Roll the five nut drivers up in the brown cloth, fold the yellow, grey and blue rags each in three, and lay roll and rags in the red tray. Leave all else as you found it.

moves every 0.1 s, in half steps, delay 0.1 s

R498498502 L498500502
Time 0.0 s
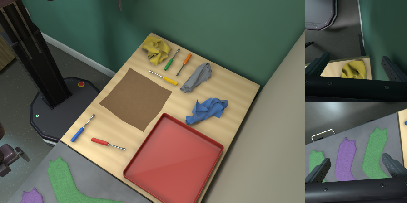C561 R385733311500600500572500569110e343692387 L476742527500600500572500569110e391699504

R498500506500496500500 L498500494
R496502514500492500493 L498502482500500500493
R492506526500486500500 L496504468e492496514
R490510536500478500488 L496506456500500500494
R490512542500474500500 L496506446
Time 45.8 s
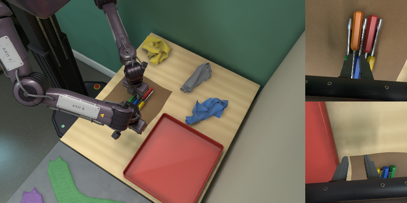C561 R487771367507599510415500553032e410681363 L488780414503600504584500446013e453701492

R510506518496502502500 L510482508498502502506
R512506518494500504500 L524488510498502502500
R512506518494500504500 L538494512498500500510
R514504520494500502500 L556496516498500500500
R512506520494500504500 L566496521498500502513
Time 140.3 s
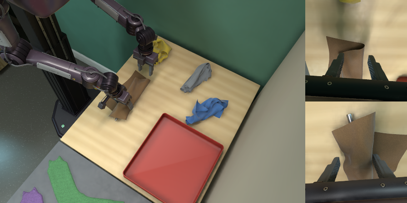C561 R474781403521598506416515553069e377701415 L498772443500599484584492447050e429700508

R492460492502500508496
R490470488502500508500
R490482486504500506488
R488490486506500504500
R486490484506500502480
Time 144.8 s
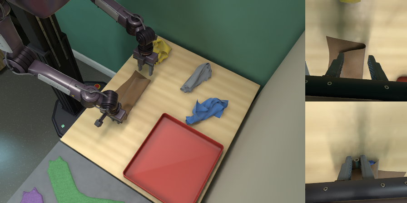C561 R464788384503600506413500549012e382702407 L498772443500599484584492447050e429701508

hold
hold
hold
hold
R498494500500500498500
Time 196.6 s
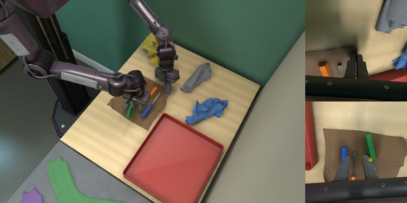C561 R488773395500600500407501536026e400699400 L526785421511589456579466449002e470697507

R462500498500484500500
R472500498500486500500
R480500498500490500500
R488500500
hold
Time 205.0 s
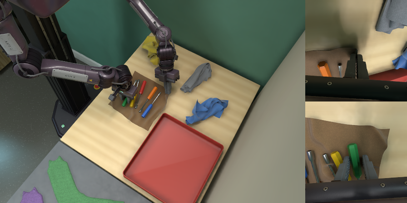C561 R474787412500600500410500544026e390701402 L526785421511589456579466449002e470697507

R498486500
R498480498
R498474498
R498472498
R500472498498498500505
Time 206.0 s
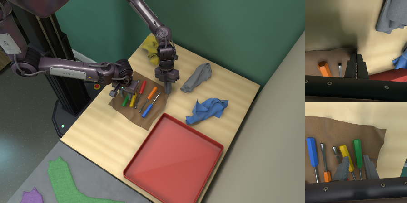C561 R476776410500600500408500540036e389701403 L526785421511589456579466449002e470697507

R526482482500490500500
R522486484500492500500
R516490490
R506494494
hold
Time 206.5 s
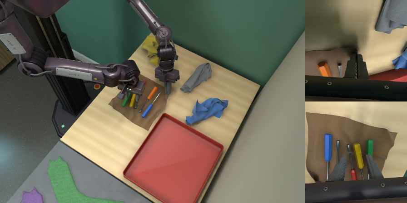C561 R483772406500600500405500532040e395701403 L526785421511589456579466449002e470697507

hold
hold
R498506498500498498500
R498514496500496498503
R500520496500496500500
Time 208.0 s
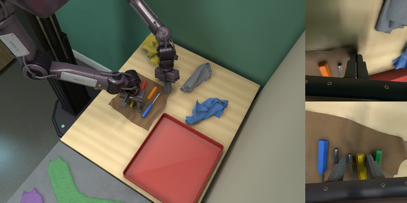C561 R484786404500600500404500526043e400699399 L526785421511589456579466449002e470697507

R496508502
hold
hold
hold
R498498500500500500481
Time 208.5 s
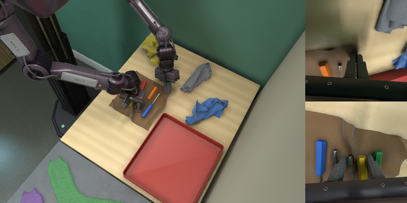C561 R484788405500600500404500526043e401699399 L526785421511589456579466449002e470697507

hold
hold
hold
hold
hold
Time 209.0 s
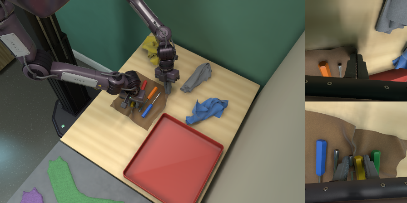C561 R484788405500600500404500526026e401699399 L526785421511589456579466449002e470697507

hold
hold
hold
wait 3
R498498498
R498496496500504500500
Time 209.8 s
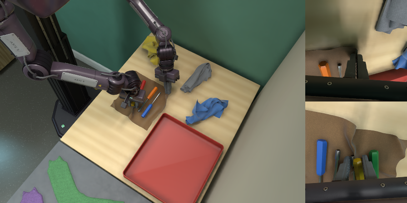C561 R484788405500600500404500526025e401699399 L526785421511589456579466449002e470697507

R496494494500508500500
R496494494500510500500
R496496492500512500500
R496498492500514498500
R496498492500514498500
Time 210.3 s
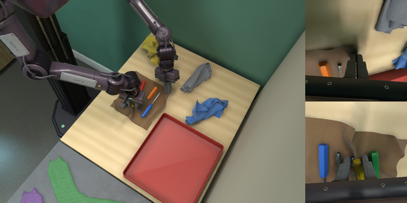C561 R483787403500600500406500533024e400699399 L526785421511589456579466449002e470697507

R496498492500514500500
R498498492500512500500
R496500492500512500500
R496500494500512500500
R496500496500512500500
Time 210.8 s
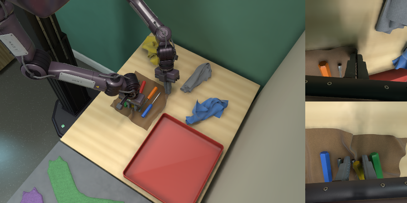C561 R483787401500600500411500545024e399700400 L526785421511589456579466449002e470697507

R496502498500510500500
R496504500500506500500
R498502500
hold
hold
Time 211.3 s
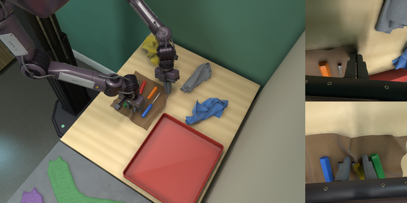C561 R483788400500600500414500552025e399700400 L526785421511589456579466449002e470697507

hold
R498498500500500500512
hold
hold
hold
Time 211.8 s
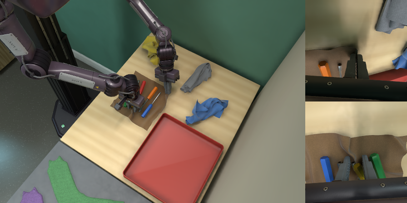C561 R483788400500600500414500552024e399700400 L526785421511589456579466449002e470697507

hold
hold
hold
hold
hold
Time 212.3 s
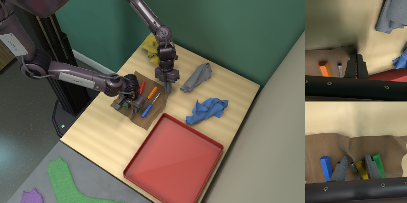C561 R483788400500600500414500552036e399700400 L526785421511589456579466449002e470697507

R498492500
R496486500
R496478500
R496474502
R498472502
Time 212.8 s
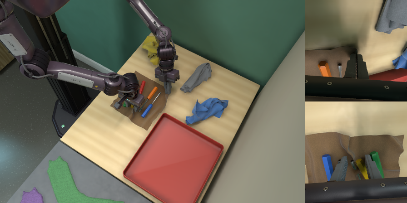C561 R483784400500600500414500552036e397700401 L526785421511589456579466449002e470697507

R500474500500500500494
R502478498
R508482498500500500488
R514482494
R522484490500498500483
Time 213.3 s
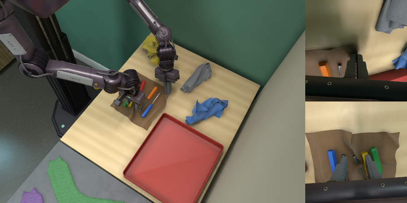C561 R484778400500600500414500551030e397700402 L526785421511589456579466449002e470697507

R526488490
R526490490
R522492490
R514496492
R506498496
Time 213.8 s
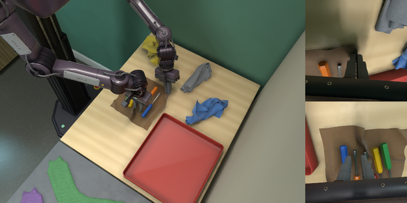C561 R491776397500600500414500551019e403699401 L526785421511589456579466449002e470697507

R500498500500500500497
hold
hold
hold
hold
hold
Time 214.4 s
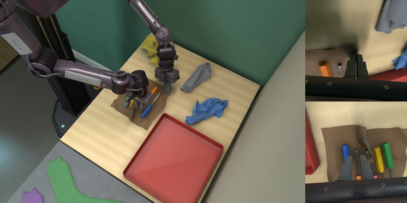C561 R492776397500600500414500551016e405698401 L526785421511589456579466449002e470697507

R498500510500498498500
R498500522500494498500
R496500536500490498500
R496502546502488498500
R496506550502486498500
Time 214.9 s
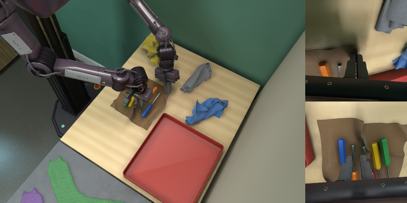C561 R491776403501600500411501546016e404699401 L526785421511589456579466449002e470697507

R496506550502486498500
R496506546502486498500
R496508538502486498500
R496508528502484498500
R498508520504486498500
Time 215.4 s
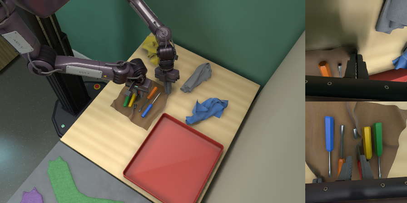C561 R491778415502600502406501534016e404699404 L526785421511589456579466449002e470697507

R498510510502490498500
R498510504500494498500
R498512500
R498514500
R496516500
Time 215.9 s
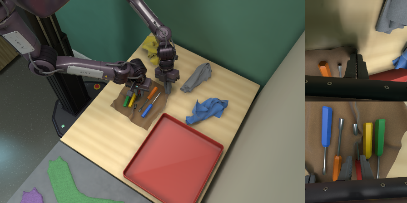C561 R491782417503600503404502527016e405699403 L526785421511589456579466449002e470697507

R496516498
R498518498e510498506
R498516500
R496512502
R498508500
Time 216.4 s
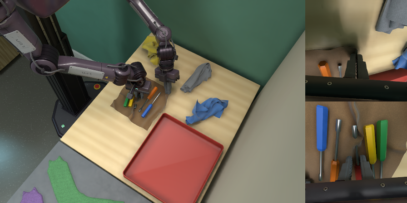C561 R491787417503600503404502527016e406698404 L526785421511589456579466449002e470697507

hold
R498500500500500500497
R500498500502500500509
hold
R498498500
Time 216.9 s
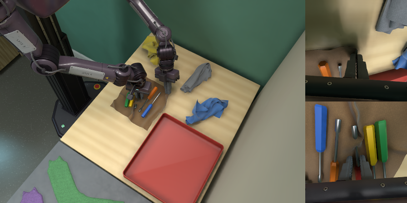C561 R491788417503600504404502527013e407698404 L526785421511589456579466449002e470697507

hold
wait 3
R498498500500500500492
R498498500500500500492
R498498500500500500492
hold
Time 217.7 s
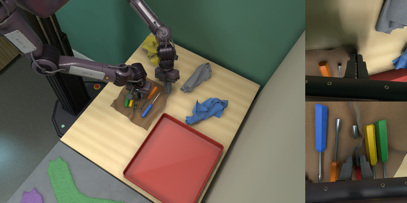C561 R491787417503600504404502527014e407698404 L526785421511589456579466449002e470697507

hold
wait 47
R498496500
R498494500
R498492500
R498488498
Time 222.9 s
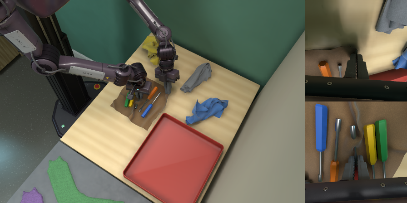C561 R491787417503600504404502527006e407698404 L526785421511589456579466449002e470697507

R498486498
R498486500
R498486500
R498486500
R498486500
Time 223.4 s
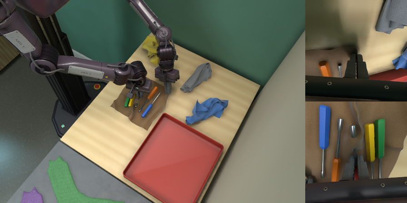C561 R491784417503600504404502527006e406698404 L526785421511589456579466449002e470697507

R498488500
R496490498
hold
R498494500
hold
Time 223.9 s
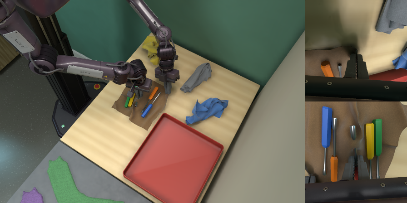C561 R491781417503600504404502527006e405699404 L526785421511589456579466449002e470697507

hold
hold
hold
hold
R500498498
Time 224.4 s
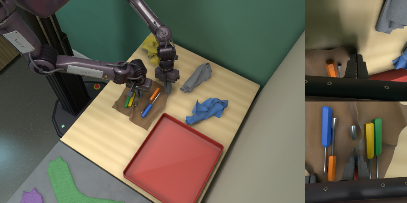C561 R491781417503600504404502527006e405699404 L526785421511589456579466449002e470697507

R502498496
R504498494
R506498494500502500500
R506498494
R506498492500504498500
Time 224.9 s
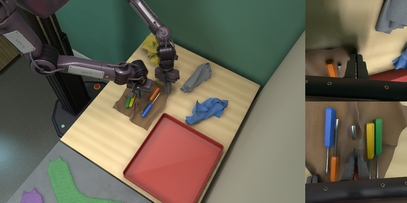C561 R493781416503600504404502528006e406698404 L526785421511589456579466449002e470697507

R508496490
R508496490500502500500
R508496492500502500500
R506498492
R506498492500504500500
